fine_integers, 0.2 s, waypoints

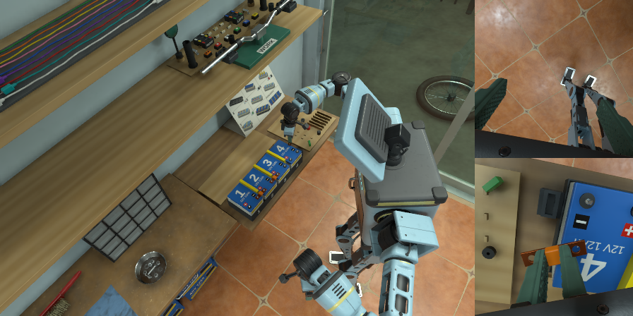R 371 -388 140, 0 1 -100, 18 98 1, 15. L 312 381 229, 0 0 -100, 15 -99 0, 104. Base. Camera 357 728 1474, 17 -59 -79, -98 -10 -14
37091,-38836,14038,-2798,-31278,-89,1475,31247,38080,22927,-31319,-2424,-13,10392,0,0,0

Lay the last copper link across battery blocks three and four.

38113,-29254,14101,-7620,-30456,-27,0,31255,38117,22914,-31326,-2424,-18,10392,0,-17,1
